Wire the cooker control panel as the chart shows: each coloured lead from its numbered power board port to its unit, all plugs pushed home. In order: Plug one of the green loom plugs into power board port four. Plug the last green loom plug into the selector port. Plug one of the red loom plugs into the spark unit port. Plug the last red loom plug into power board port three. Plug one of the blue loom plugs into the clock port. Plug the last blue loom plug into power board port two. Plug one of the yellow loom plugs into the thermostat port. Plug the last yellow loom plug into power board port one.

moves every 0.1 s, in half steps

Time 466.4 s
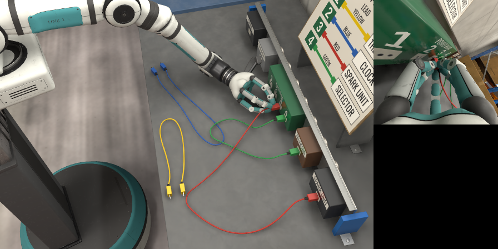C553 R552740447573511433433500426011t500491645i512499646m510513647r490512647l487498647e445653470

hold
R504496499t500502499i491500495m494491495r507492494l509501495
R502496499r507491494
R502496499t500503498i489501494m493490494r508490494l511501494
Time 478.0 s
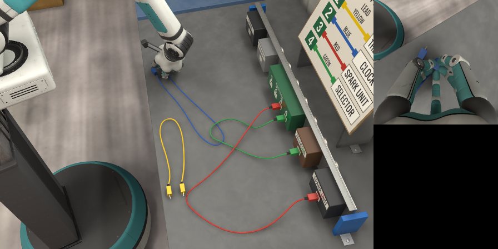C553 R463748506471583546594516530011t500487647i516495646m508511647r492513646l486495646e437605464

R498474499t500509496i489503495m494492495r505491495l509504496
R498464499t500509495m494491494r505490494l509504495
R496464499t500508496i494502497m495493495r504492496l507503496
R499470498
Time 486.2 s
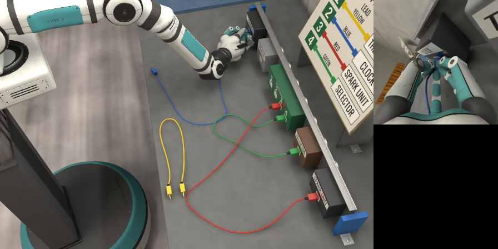C553 R538739534552514584468595505011t500488647i512497644m508512647r493513646l486495646e447648466

Rt500497498i503498501m501500498r498499498l499500499
R497496495t500492500i507497503m504504500r495502500l495499501
Rt500492500i507497503m504504500r495503500l494499501
Rm504504501r495503501l494499502
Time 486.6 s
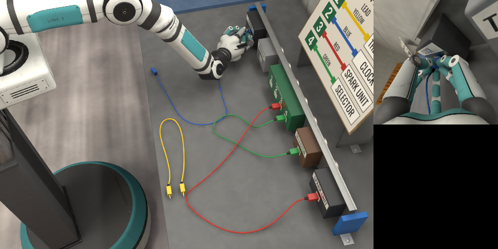C553 R538739533552514584468595505020t500482646i516495646m510514646r490515646l483494646e447648465

Rm501502500r496502501l497500501
R498498499i503499501
hold
Ri503499501r499500500
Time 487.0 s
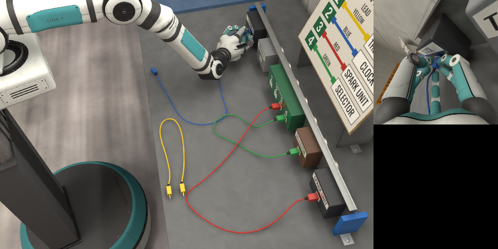C553 R538739533552514584468595505025t500480646i518494646m512516646r487517647l481494647e447648465

hold
R499498498i503499501r501499500
R497498491
R494496484
R490494478
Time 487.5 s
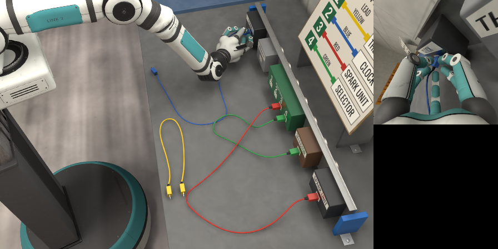C553 R537739531552514584468595505024t500480646i520493647m511516646r487516647l481494647e447647465

R485490473i499500500r501500500
R477480472
R471464472
R470462476495490503500
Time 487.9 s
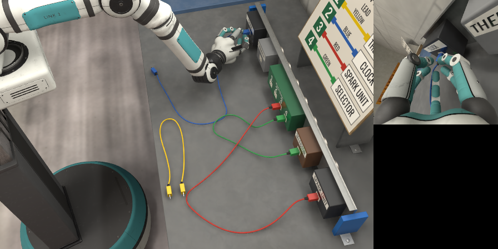C553 R532734526552514585467594504024t500480646i519493647m511516646r488516647l481494647e448639462

R471470479486478504500
R466478475482472505500
R456480472480470504500
R447482467480468502500
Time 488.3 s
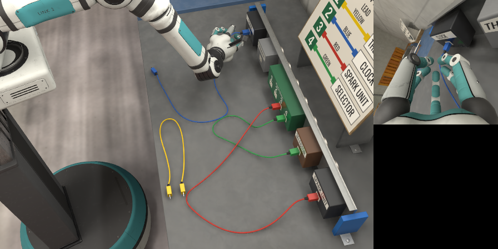C553 R523729520533527590466593485024t500480646i519493647m511516646r488516647l481494647e447628456

R439484465479466502500
R434490463479468500500
R428492462479468500500
R424496461480468498500
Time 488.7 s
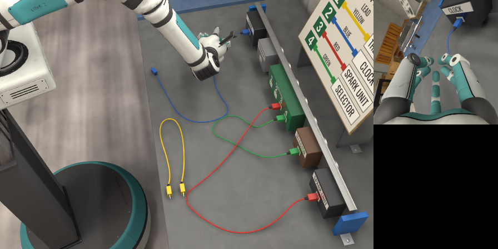C553 R508728512512541590472589463024t500480646i519493647m511516646r488516647l481494647e445618451

R422498460480466498500
R420502459478466496500
R420504459479468494500
R420506461481468494500
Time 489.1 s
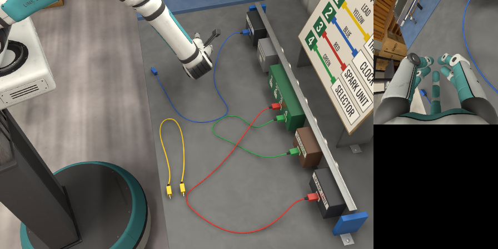C553 R491729504494554584486583445024t500480646i519493647m511516646r488516647l481494647e441609448

R422508462481466494500
R425510465479466492500
R429514466480468490500
R433516472483468489500
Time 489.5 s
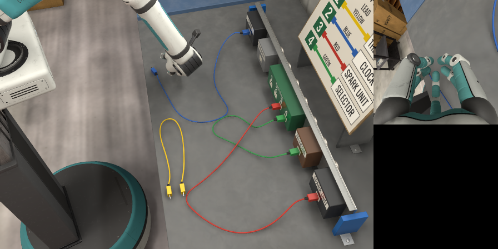C553 R474732496480566572506574433024t500480646i519493647m511516646r488516647l480494647e438602448

R440516476483468489500
R449518481483468489500
R457518483485468487500
R466516488487472488500
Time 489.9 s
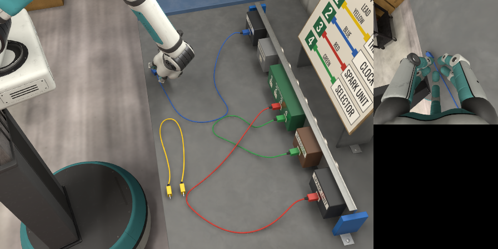C553 R464737491471576558529564429024t500480646i519493647m511516646r488516647l481494647e435598450

R477514493489478488500
R486512498492482491500
R492508500493486494500
R496506501495490494500
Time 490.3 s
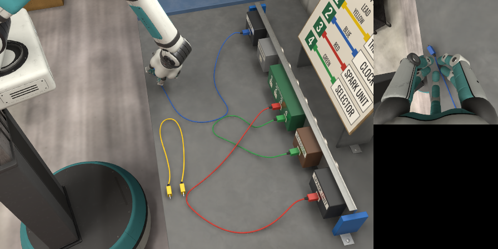C553 R461739491469581550542558430024t500480646i519493647m511516646r488516647l481494647e435598453

hold
R498500499499498498500
hold
R499498498
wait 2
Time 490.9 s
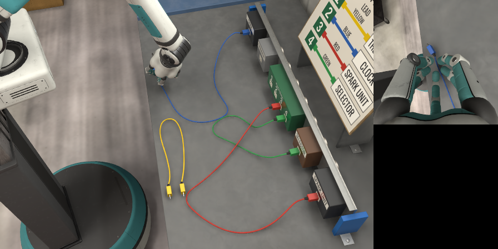C553 R461740491470582548544557430024t500480646i519493647m511516646r488516647l481494647e434597454

R480504525502498501500
R465512548502496501500
R468522545
R479528527
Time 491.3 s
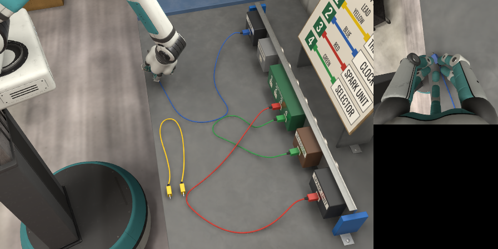C553 R456742498469582548545557432024t500480646i519493647m511516646r488516647l481494647e434599459

R488528511500500500500
R494522505
R498514501
R498508501t500501500i498501500m499499500r501498500l502500500
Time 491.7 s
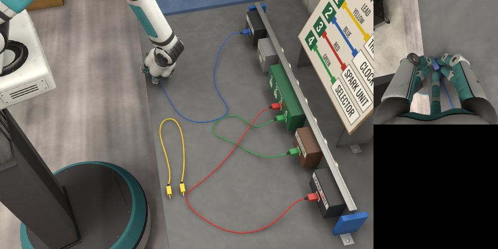C553 R455748500468582548545557431024t500480646i519493647m511516646r488516647l481494647e436602461

R498508499t500504500i495502500m497496500r503495500l505501500
R499508498i495502500
R498506499t500504500i494502499m499499500r500501500l505502499
Rt500499500i494502499m501503500r500503500l506502499
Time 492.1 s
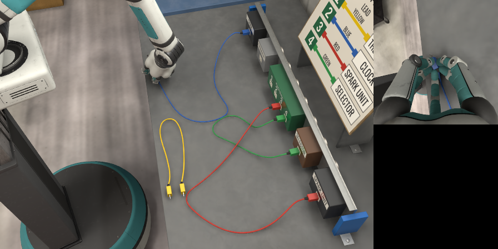C553 R455749500469582548545557431016t500482647i515495647m510511646r490511646l485495647e437603461

Ri494502500m501504501l505502500
Rt500499500i499500500m501503501l504501500
Rt500504499i496501497m498499500r503499499l503501498
Rt500507497i491503493m495495497r506495496l508502494
Rt500509496i488504492m493493495r508493495l510503493
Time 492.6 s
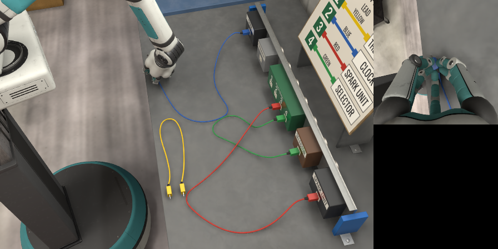C553 R455749501469582548545557432016t500483647i513496647m510512645r490511645l487496647e437603461

R497500497t500506497i492502495m496496497r505496497l507502495
R499494498i492502496m496496497r505496497
R499484498t500506497i491502495m495495497r506495497l508502495
R498472499t500506497i489503494m494494496r506494496l509503495
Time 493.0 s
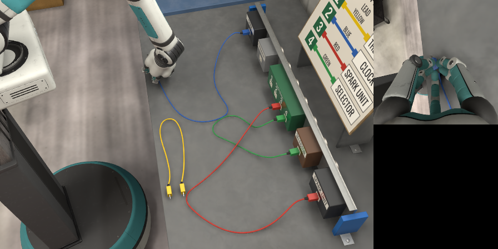C553 R455748501469582548545558431014t500485645i513496647m510511645r490511645l488496646e436602461

R498464499t500506497i488503493m493493495r507493495l510503494
R499464498
R499470498
R499480498
